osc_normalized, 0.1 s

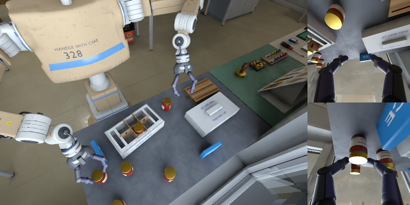R 551 -176 78, 56 15 -82, -26 97 0, 42, tips 0 -31 145, 0 27 146. L 437 332 177, 55 -15 -82, 27 96 0, 55, tips 0 36 146, 0 -35 146. Base. Camera 750 -44 741, -49 31 -82, 51 86 2

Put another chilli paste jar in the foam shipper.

[-0.003, -0.003, -0.002, 0.000, 0.000, 0.000, 0.63, 0.000, 0.018, -0.012, 0.000, -0.023, -0.015, 0.000, 0.000, 0.000, 0.000, 0.000, 0.000, 0.13, 0.000, 0.000, 0.000, 0.000, 0.000, 0.000, 0.000, 0.000, 0.000]
